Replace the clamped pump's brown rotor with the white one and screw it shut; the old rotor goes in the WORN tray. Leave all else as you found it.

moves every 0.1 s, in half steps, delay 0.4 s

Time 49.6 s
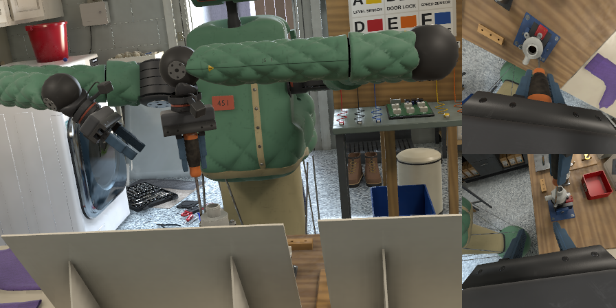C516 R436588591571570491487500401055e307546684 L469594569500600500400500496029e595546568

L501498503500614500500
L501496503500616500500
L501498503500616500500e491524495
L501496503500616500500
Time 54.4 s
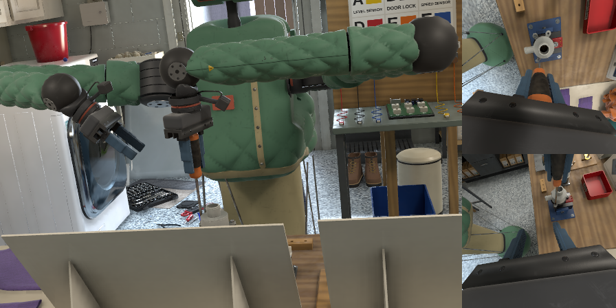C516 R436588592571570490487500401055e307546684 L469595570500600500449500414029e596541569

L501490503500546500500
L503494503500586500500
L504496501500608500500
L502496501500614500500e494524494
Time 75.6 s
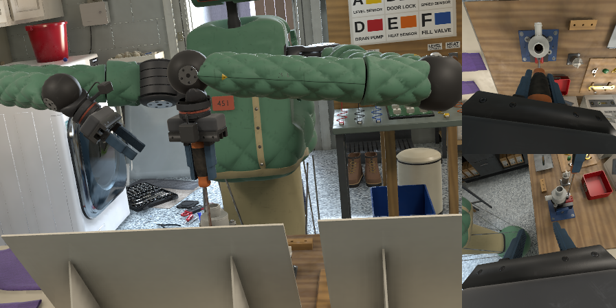C516 R436588592571570491487500401055e307546684 L475596554500600500595500468029e599561568

L502498501500386500500
L504498501500388500500
L504498501499386502500e498496499
L503498503500388500500
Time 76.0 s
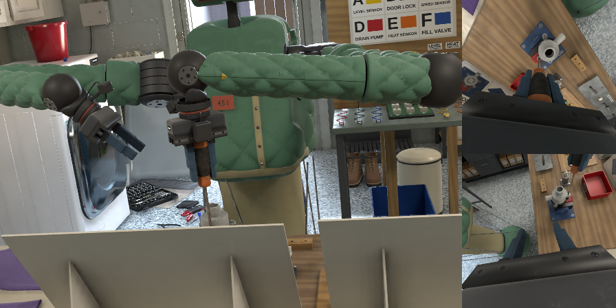C516 R436588592571570491487500401055e307545684 L475596554500600500588500547029e599560568

L503498503500384500500e492486499
L501498503500388500500
L504498501500384500500
L504498501500386500500
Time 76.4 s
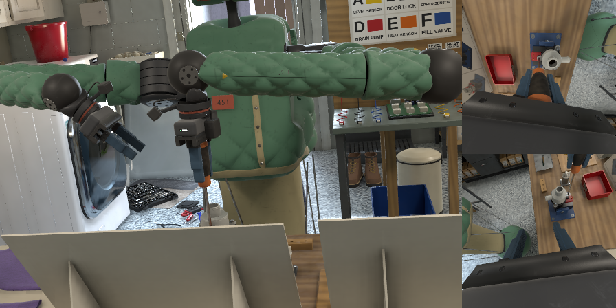C516 R436588592571570491487500401055e307545684 L475596554499600500527500596029e599558568

L504498501500386500500e496492499
L503498503500386500500
L503498503500386500500
L503498503500386500500e492488499
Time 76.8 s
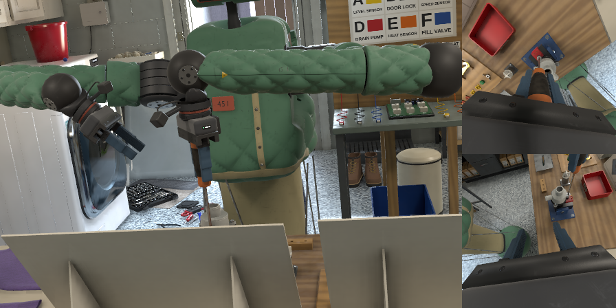C516 R436588592571570490487500401055e307546685 L475595554500600500450500586029e599555568

L503498503500384500500
L503498503500386500500
L503498503500386500500e494492498
L503496503501384503500
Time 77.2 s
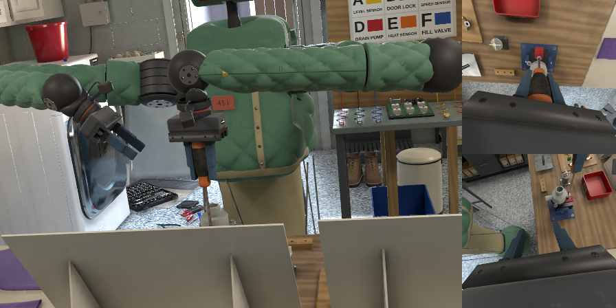C516 R436588592571570491487500401055e307545684 L475595554500600499403500524029e600552569

L503492503499386502500e494484500
L503490503500442500500e492490499
L501490503500528500500e490502497
L501496503500592500500
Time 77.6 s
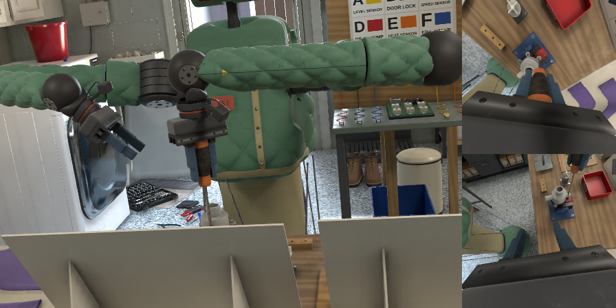C516 R436588592571570490487500401055e307546684 L475595554500600499416500446029e600549569

L504496501500614500500
L504498501501612498500
L502496501500614500500e489518494
L502498501500614500500
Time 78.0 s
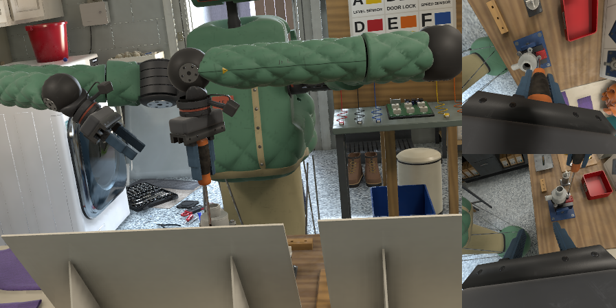C516 R436588592571570490487500401055e307546685 L475594554500600499426499432029e600546570

L502494501500616500500
L501496503500614500500e487520494
L501498503498616499500
L501498503498614499500
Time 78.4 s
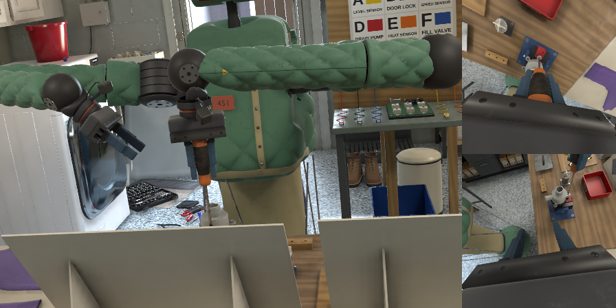C516 R436588592571570491487500401055e307546684 L475595554500600500400500506029e600550569

L501498503500612500500e491518495
L502496501500612500500
L502496501500616500500
L501498503498616499500e487514496
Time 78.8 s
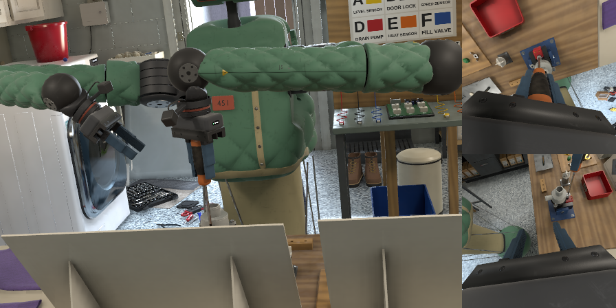C516 R436588592571570490487500401055e307546685 L475595554500600499436500577029e600553569

L501496503498612499500
L501496504500614500500
L503496505500614500500e493518496
Re504498487 L503498503500614500500
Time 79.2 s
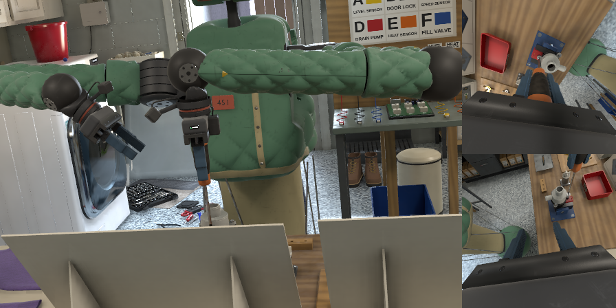C516 R436588592571570491487500401055e307545684 L475595554500600500511500599029e599556568

L504496501498614499500e490508497
L503500503500616500500
L501494503500614500500
L501498503500614500500e489512496
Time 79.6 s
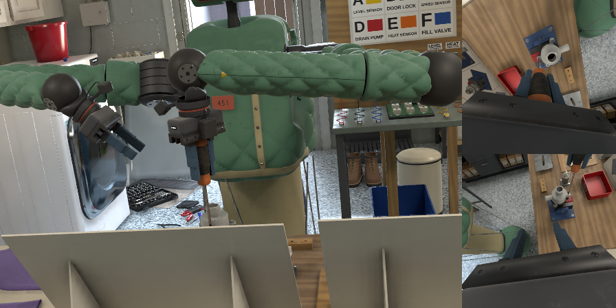C516 R436587592571570491487500401055e307545684 L475594554500600500579500561029e599559568

L503498503498612499500
L503496503500614500500
L503496503500614500500
L504498501500586500500e490512497
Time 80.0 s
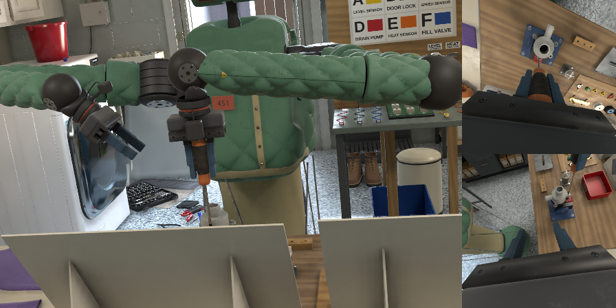C516 R436588592571570490487500401055e307546685 L475595554500600500599500484029e599561568

L502500501500508500500
L501504503500430500500e494498498
L501504503499392502500
L501500503499388502500
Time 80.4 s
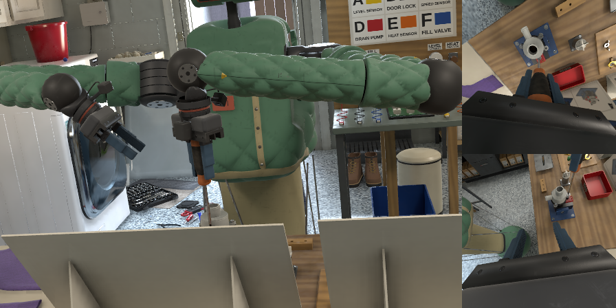C516 R436588592571570490487500401055e307546684 L475595554500600500558500419029e598563568

L502498501500384500500e494496498
L502498501500386500500
L502498501500388500500
L502498501500386500500e494496498
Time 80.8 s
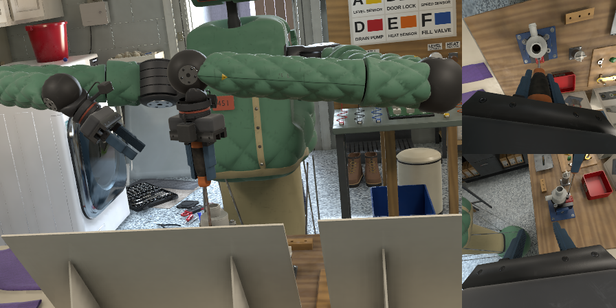C516 R436588592571570491487500401055e307546684 L475595554500600500588500453029e598562568

L504498501499384502500
L503498503499384502500
L503498503500386500500e496494499
L502498501500386500500
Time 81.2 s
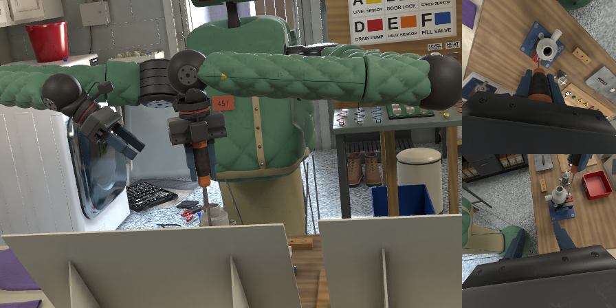C516 R436588592571570490487500401055e307546684 L475595554500600500592500540029e598560568

L502498501500384500500
L502498501500384500500e496494499
L504498501500384500500
L504498501500386500500e498492499
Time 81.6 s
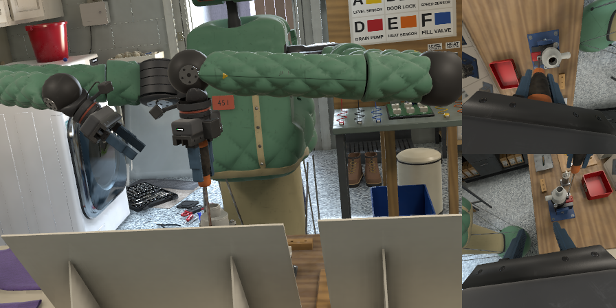C516 R436588592571570491487500401055e307546684 L475595554499600500543501590029e599559568

L503498503500386500500
L503498503500388500500e492488499
L503498503500388500500
L503498503500386500500
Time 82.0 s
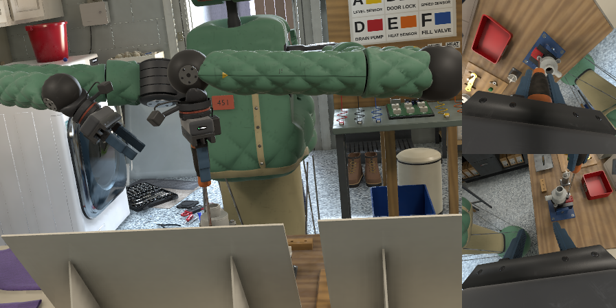C516 R436588592571570491487500401055e307545684 L475595554500600500463500593029e599556568

L503498503500386500500e494492498
L503498503500384500500
L503498503500386500500
L503498503500386500500e492488499
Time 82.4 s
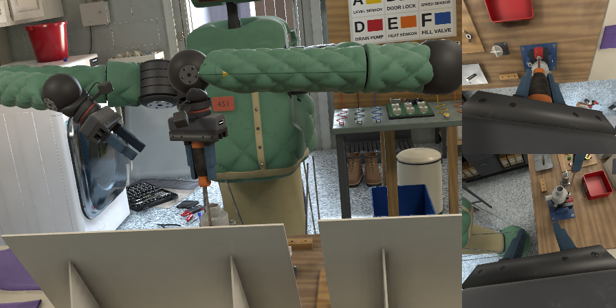C516 R436588592571570491487500401055e307546684 L475595554500600499408500539029e600553569

L503498503502384501500
L503498503502388501500
L503498503500424500500
L503498503500466500500
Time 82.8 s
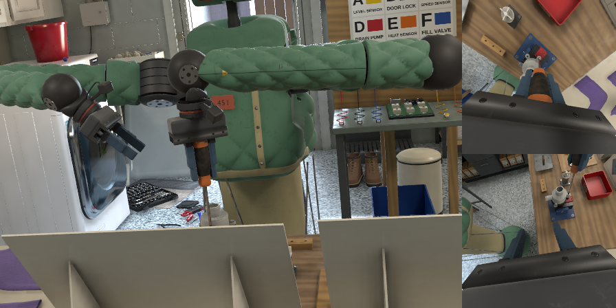C516 R436588592571570491487500401055e307546684 L475595554500600499408500460029e600551569

hold
hold
L501494503500500500500
L501490503500506500500
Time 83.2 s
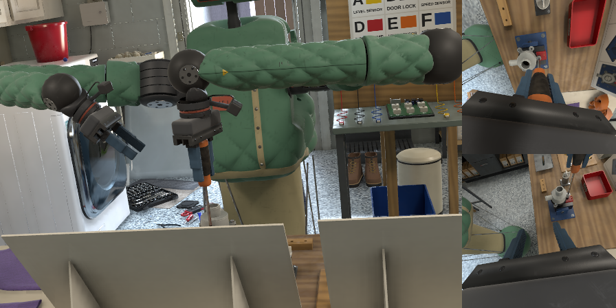C516 R436588592571570490487500401055e307546684 L475595554500600499452499413029e600548570

L501490503500544500500e489502496
L504494501500586500500e493512496
L504496501500610500500
L502496501500614500500
L502498501500614500500e489520494
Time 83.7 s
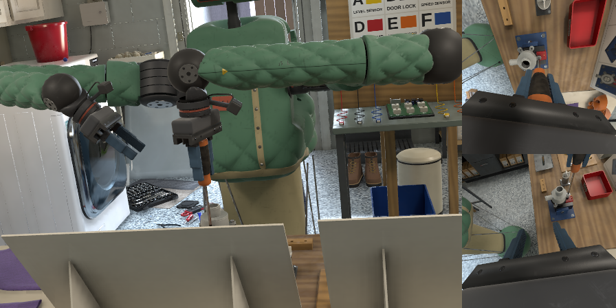C516 R436588592571570491487500401055e307546684 L475595554500600499448500414029e600548570

L502498501500616500500
L501496503500616500500
L501496503500616500500e489518494
L501498503498616499500
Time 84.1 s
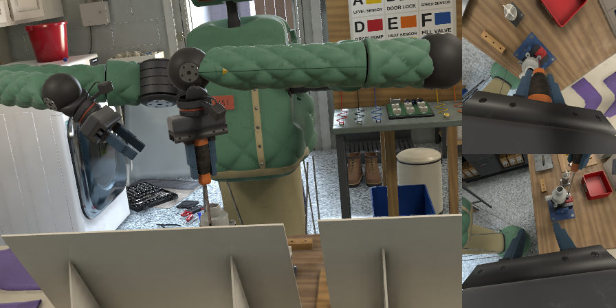C516 R436588592571570490487500401055e307546684 L475594554500600500404500473029e600550569

L504498501498612499500
L503498503500614500500e491520495
L502496501501612498500
L499496502498614499500
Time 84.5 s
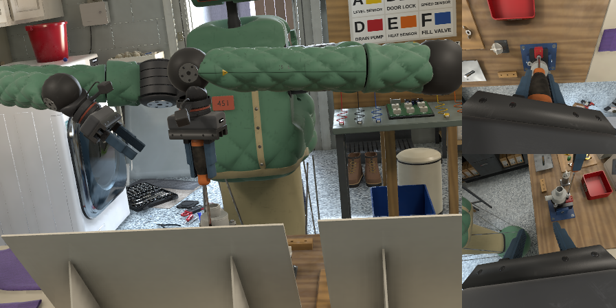C516 R436588592571570490487500401055e307546685 L475594554500600500414500552029e600553569

L501498503498614499500e489514496
L501496503500614500500
L503496503500614500500
L501496503500614500500e493516496
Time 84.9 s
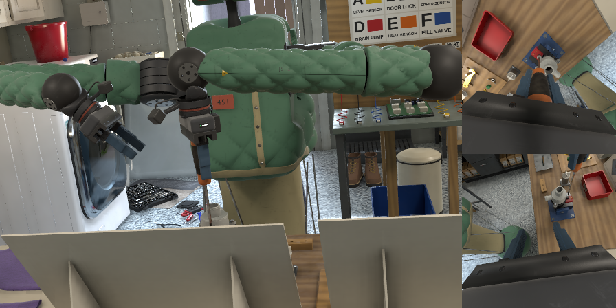C516 R436588592571570490487500401055e307545684 L475594554500600500478500598029e599556568

L503498503500614500500
L501496503500616500500
L503500505500616500500e490516497
L501496503498614499500
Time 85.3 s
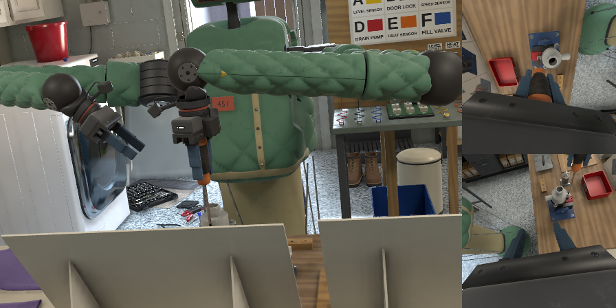C516 R436588592571570490487500401055e307546685 L475594554500600500555500583029e599558568

L501496503498612499500
L503496503500612500500e490510497
L503498503500616500500
L504496501500616500500
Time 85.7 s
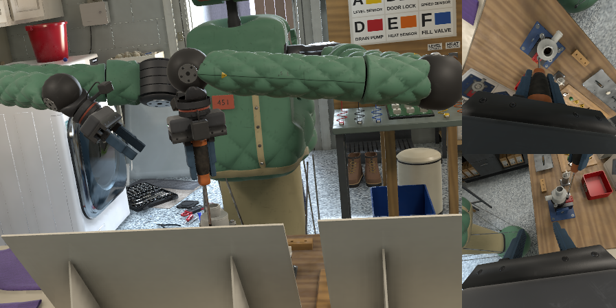C516 R436588592571570491487500401055e307545684 L475595554500600500599500516029e598560568

L503496503500612500500e490512497
L504498501500558500500
L501502503499472502500
L501506503499410502500
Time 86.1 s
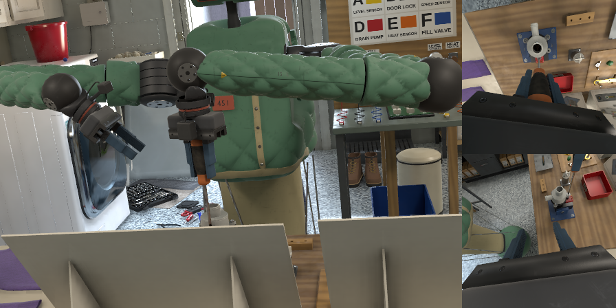C516 R436588592571570490487500401055e307546684 L475594554500600499580500440029e598562568

L501502503500390500500e492502498
L502500501500386500500
L502498501500386500500e494496498
L502498501499386502500
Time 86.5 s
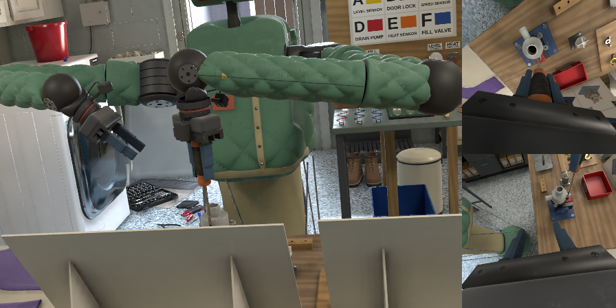C516 R436588592571570491487500401055e307546684 L475595554500600499569500428029e598563568

L502498501499384502500e498494499
L502498501499386502500
L502498501500386500500
L502498501500384500500e496494499
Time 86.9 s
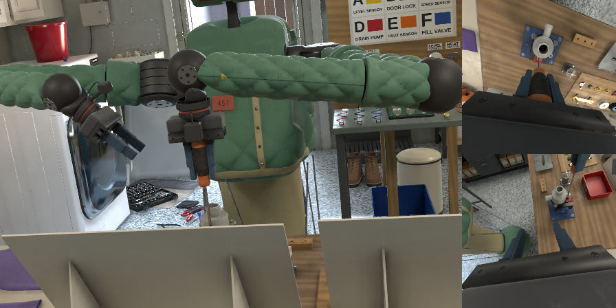C516 R436588592571570490487500401055e307546684 L475595554500600500600500499029e598562568

L502498501500384500500
L503498503499386502500
L503498503498386499500e496494499
L504498501500386500500
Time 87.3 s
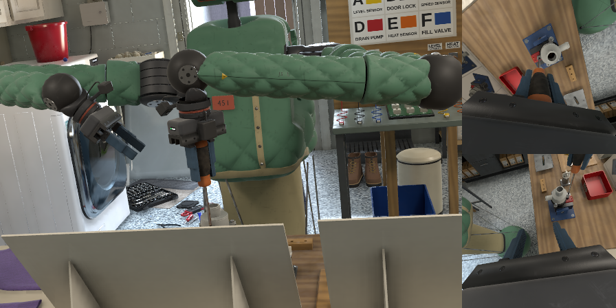C516 R436588592571570491487500401055e307546684 L475595554500600500570500572029e599560568

L504498501500388500500e496494499
L504498501500386500500
L503498503500384500500e498492499
L503498503500386500500
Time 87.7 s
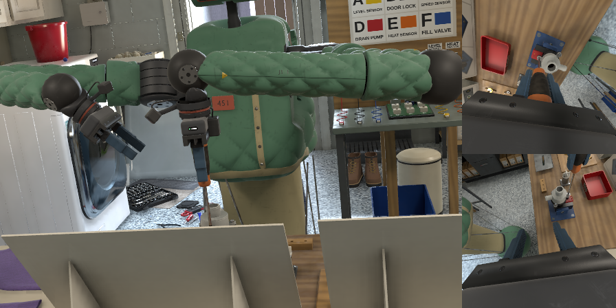C516 R436588592571570490487500401055e307546684 L475595554500600500495500600029e599558568

L503498503500386500500e496492499
L503498503500386500500
L503498503500386500500e492488499
L503498503500388500500
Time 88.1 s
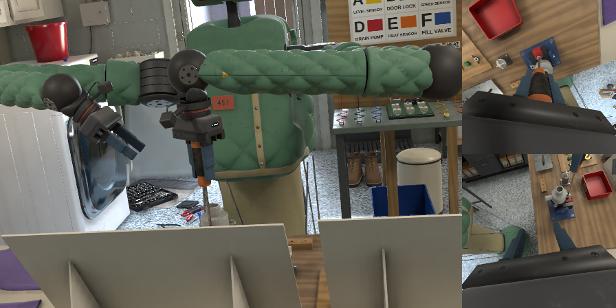C516 R436588592571570491487500401055e307546684 L475595554500600500425500566029e600556568

L503498503500386500500
L503496503500386500500e496492499
L503494503500384500500
L503490503500414500500e492484499
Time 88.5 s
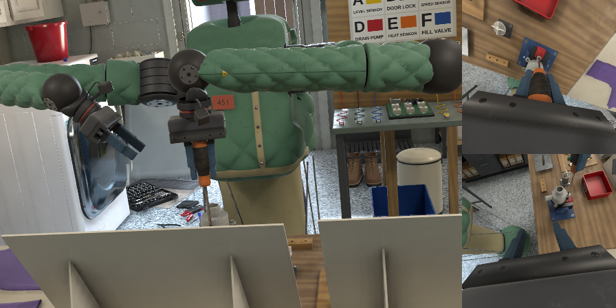C516 R436588592571570491487500401055e307545684 L475595554500600499400500490029e600553569

L503490503500494500500
L504492501500570500500
L502496501500608500500
L502498501500614500500e487518494
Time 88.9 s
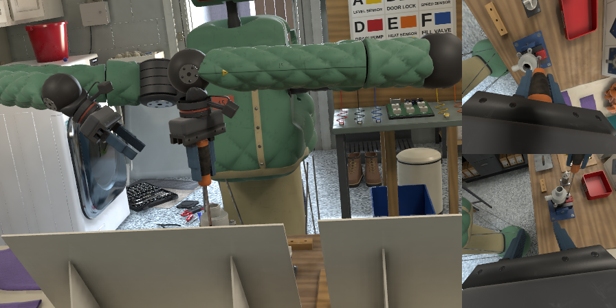C516 R436588592571570491487500401055e307546684 L475595554500600500437500422029e600550569

L502498501500612500500
L502496501500612500500
L501498503500614500500e489522494
L501496503500614500500
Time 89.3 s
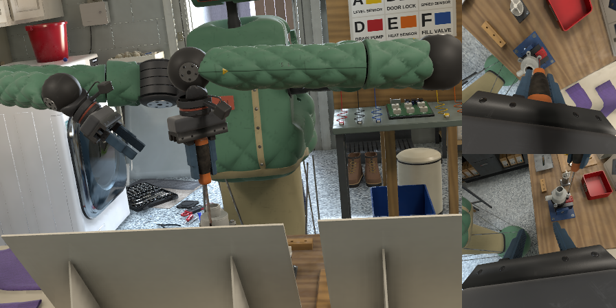C516 R436588592571570490487500401055e307546684 L475594554500600500409500459029e600551569

L501496503498614499500e493518496
L502496501498614499500
L502498501500614500500e487514496
L501498503501612498500
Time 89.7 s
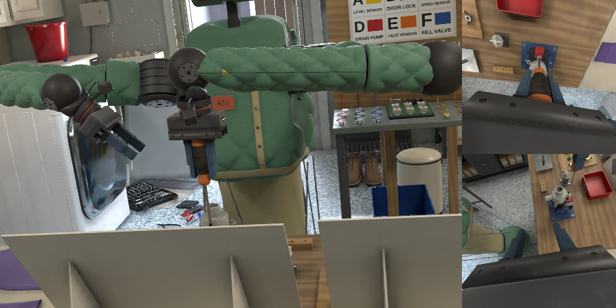C516 R436588592571570491487500401055e307546684 L475594554500600500407500537029e600554569

L501496503500614500500
L501494503500614500500e493516496
L503498503500614500500
L501498503498612499500e489508496
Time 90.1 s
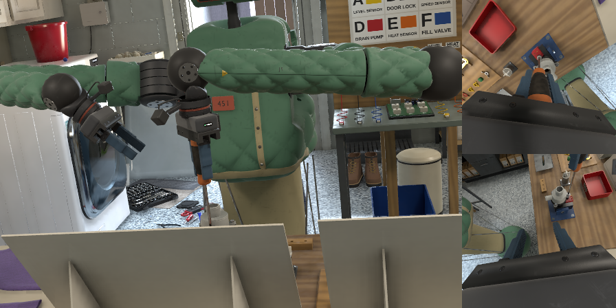C516 R436588592571570490487500401055e307546684 L475594554500600500463500593029e599556568

L501498503498612499500
L501496503500614500500
L503496503500614500500e493516496
Re501496490 L503498503500616500500
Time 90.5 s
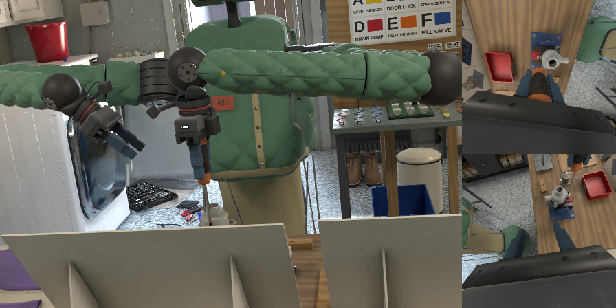C516 R436588592571570490487500401055e307546684 L475594554500600500542500591029e599559568

L503496503500614500500e490510497
L503500503500612500500
L501492503500614500500
L503498503500616500500e490514497
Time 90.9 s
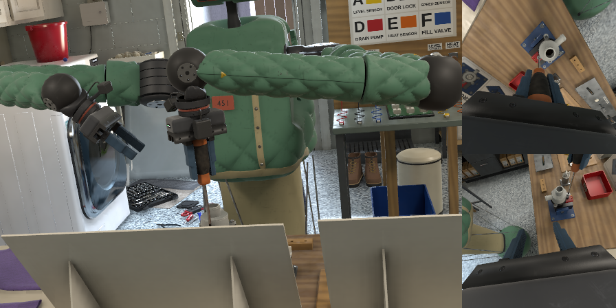C516 R436587591571570491487500401055e307546684 L475594554500600500595500532029e598561568

L503498503500612500500
L504498501500612500500e492510498
L503500503500576500500
L503504503500536500500
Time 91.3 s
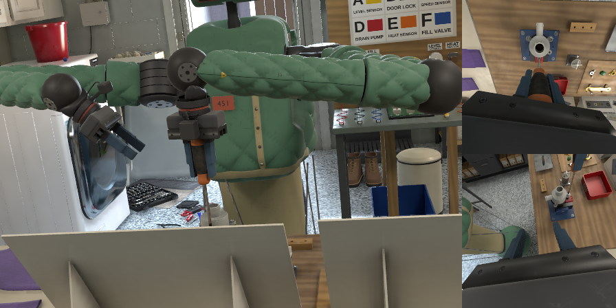C516 R436588592571570490487500401055e307546684 L475594554500600500589500454029e598563567

L503504503
hold
L501500503500500500500
hold
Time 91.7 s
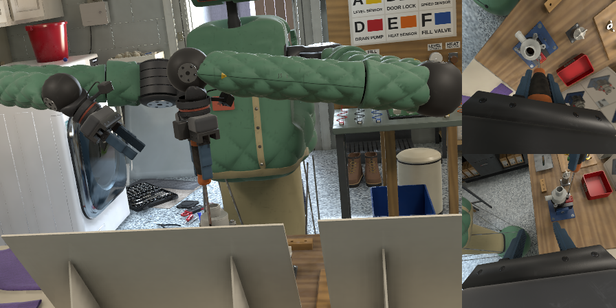C516 R436588592571570491487500401055e307546684 L475595554500600500544500410029e598564567

L501500503500496500500
L502500501502462501500
L502500501501420503500e498500499
L501500503499392502500
L501500503499386502500
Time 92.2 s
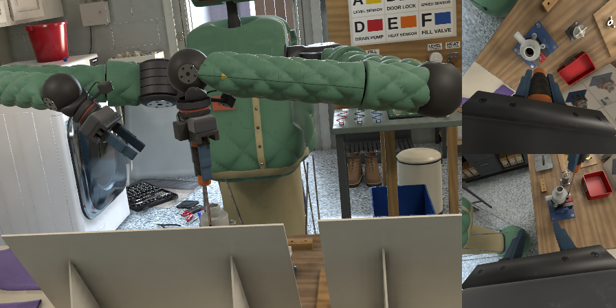C516 R436588592571570490487500401055e307546684 L475595554500600499542499409029e598564567

L501498503500384500500
L502498501500386500500e494496498
L501498503500384500500
L502498501499384502500
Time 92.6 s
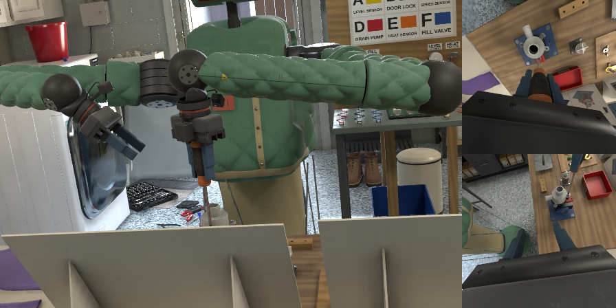C516 R436588592571570491487500401055e307546684 L475595554500600500578500437029e598563568

L504498501499384502500e498498499
L504498501499384502500
L502498501500388500500e496492499
L502498501500386500500
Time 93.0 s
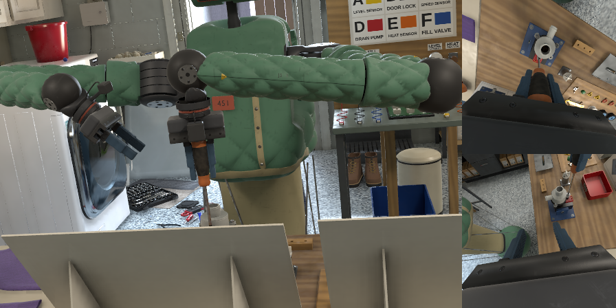C516 R436588592571570490487500401055e307546684 L475595554500600500599500513029e598562568

L502498501500384500500
L503498503500384500500e496496499
L503498503500384500500
L503498503500386500500e498492499
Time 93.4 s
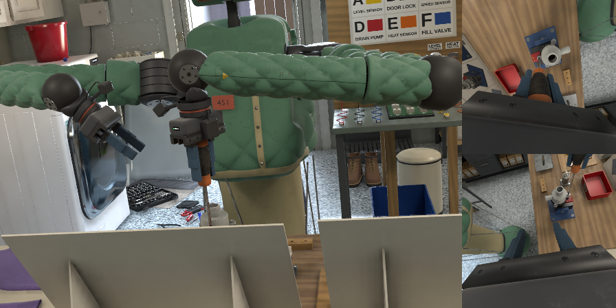C516 R436588592571570491487500401055e307546684 L475595554499600500559501581029e599560568

L504498501500386500500
L504498501500388500500
L503498503500386500500e496494499
L503498503500386500500
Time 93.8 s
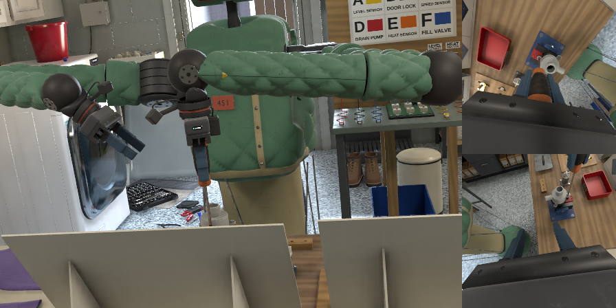C516 R436588592571570490487500401055e307546684 L475595554500600500482500598029e599558568

L503498503500384500500e496490499
L503498503500386500500
L503498503500386500500e492488499
L503498503500384500500
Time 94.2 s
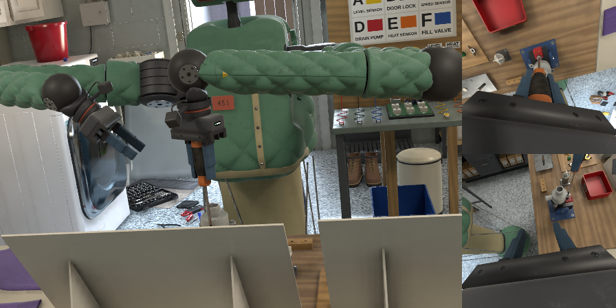C516 R436588592571570490487500401055e307546684 L475595554500600500417500555029e600556568

L503496503502388501500
L501492503500386500500e494488498
L501490503500428500500e494490498
L503490503500510500500e492500498
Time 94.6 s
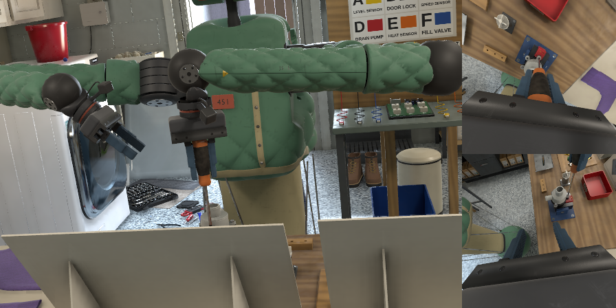C516 R436588592571570490487500401055e307546684 L475595554500600499403499476029e600553569

L503496503500582500500e495516496
L502496501500610500500
L502496501500616500500
L502498501500614500500e491520495
